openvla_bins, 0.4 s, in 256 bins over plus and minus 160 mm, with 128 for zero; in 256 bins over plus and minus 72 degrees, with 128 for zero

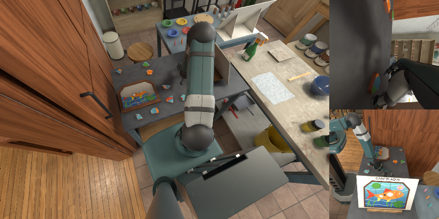R 165 -320 1026, 54 -10 83, -65 -69 33, 43, tips 15 6 124, 15 87 125, 6 43 74. Base. Camera 817, 0 -43 -90

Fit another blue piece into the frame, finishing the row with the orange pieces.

128 134 138 128 128 128 83 128 132 128 128 122 128 128 128 128 128 128 128
